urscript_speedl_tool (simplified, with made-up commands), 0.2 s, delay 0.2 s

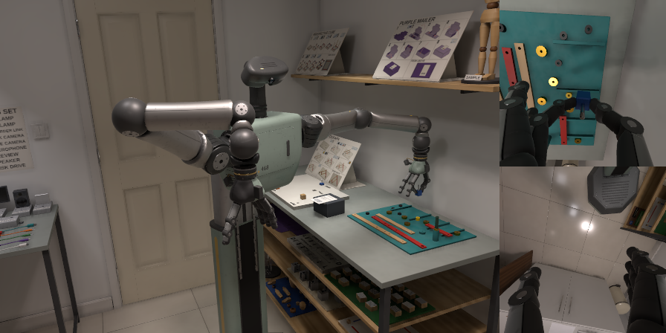R -28 449 984, -1 100 0, 75 1 66, 126, tips 0 -75 145, 23 74 147, 0 74 147, -23 74 147. L 764 662 1801, 1 100 0, 95 -1 32, 16, tips 0 18 144, 23 -85 142, 0 -16 146, -23 -79 145. Base. Camera 800, -1 27 96, 100 5 0

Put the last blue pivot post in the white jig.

right: speedl(in_tool([-0.011, -0.002, 0.004, 0.00, 0.01, 0.00]), a=5)
right: rq_move(0)
right: set_thumb([0.000, 0.000, 0.000])
right: set_index([0.000, 0.000, 0.000])
right: set_middle([0.000, 0.000, 0.000])
right: set_ring([0.000, 0.000, 0.000])
left: speedl(in_tool([-0.009, 0.003, 0.001, 0.00, 0.00, 0.00]), a=5)
left: rq_move(253)
left: set_thumb([0.000, 0.000, 0.000])
left: set_index([0.000, 0.000, 0.000])
left: set_middle([0.000, 0.000, 0.000])
left: set_ring([0.000, 0.000, 0.000])
set_base([-0.044, 0.003, 0.07])
